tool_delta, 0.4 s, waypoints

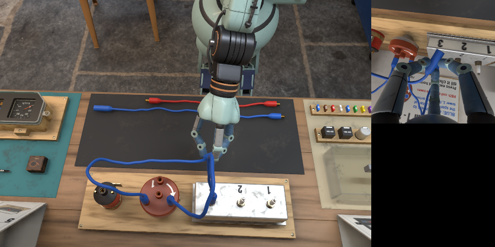R 49 638 254, -16 76 -64, 88 -18 -43, 16, tips 0 -14 148, 12 12 147, -12 13 147. Base. Camera 772, -1 89 46, 100 1 0

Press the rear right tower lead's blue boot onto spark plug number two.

R474551497467463464485t500526486i499484496m502484495 B500500500
